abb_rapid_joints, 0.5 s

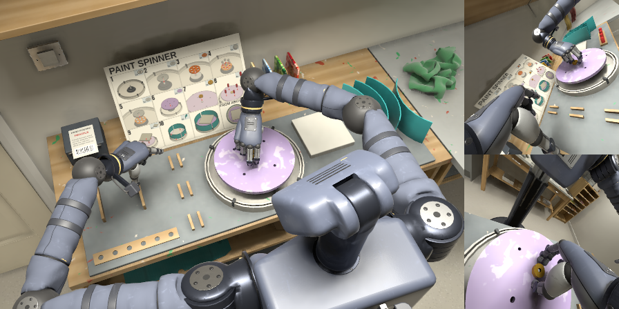R joints 85 8 -95 52 125 -96 -113, 530 -17 96, 0 2 -100, -92 40 1, 38, tips 15 21 124, 23 73 126, 6 73 125, -10 41 66, -22 39 59. L joints 64 78 -64 109 108 -46 -29, 517 288 179, 16 -19 -97, -63 74 -25, 72, tips 15 13 123, 16 -105 124, 6 -43 74, -10 -40 67, -21 -39 60. Torso joints 678. Base. Camera -208 246 1199, 56 -15 -82, -30 -95 -3
T_ROB_R: MoveAbsJ [85.5,7.7,-95.4,51.9,125.2,-96.4,-112.5], vmax, fine, tool0;
T_ROB_R: g_MoveTo 37.6;
T_ROB_R: Set_thumb [14.7,20.6,124.2];
T_ROB_R: Set_index [23.4,73.3,125.9];
T_ROB_R: Set_middle [5.9,73.0,125.3];
T_ROB_R: Set_ring [-10.0,40.6,66.2];
T_ROB_R: Set_little [-21.6,38.9,59.4];
T_ROB_L: MoveAbsJ [64.4,78.0,-63.6,108.6,107.7,-45.6,-29.1], vmax, fine, tool0;
T_ROB_L: g_MoveTo 72.0;
T_ROB_L: Set_thumb [15.5,12.7,122.9];
T_ROB_L: Set_index [15.6,-105.5,123.8];
T_ROB_L: Set_middle [6.0,-43.1,74.1];
T_ROB_L: Set_ring [-10.2,-40.2,66.7];
T_ROB_L: Set_little [-21.3,-38.7,59.7];
Set_torso [677.9];
Set_base [0.0,0.0,0.0];

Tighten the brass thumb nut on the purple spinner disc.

T_ROB_R: MoveAbsJ [86.8,-0.2,-99.1,43.3,121.6,-107.0,-131.4], vmax, fine, tool0;
T_ROB_R: g_MoveTo 37.7;
T_ROB_R: Set_thumb [14.8,20.5,124.2];
T_ROB_R: Set_index [23.4,73.8,125.9];
T_ROB_R: Set_ring [-10.0,40.7,65.9];
T_ROB_R: Set_little [-21.3,38.8,59.5];
T_ROB_L: MoveAbsJ [64.5,78.0,-63.5,108.5,107.9,-45.8,-29.1], vmax, fine, tool0;
T_ROB_L: g_MoveTo 72.2;
T_ROB_L: Set_thumb [15.5,12.6,122.9];
T_ROB_L: Set_index [15.7,-105.3,123.9];
T_ROB_L: Set_middle [6.0,-43.1,74.0];
T_ROB_L: Set_ring [-10.2,-40.2,66.5];
T_ROB_L: Set_little [-20.7,-38.1,60.4];
Set_torso [676.3];
Set_base [0.0,0.1,0.0];
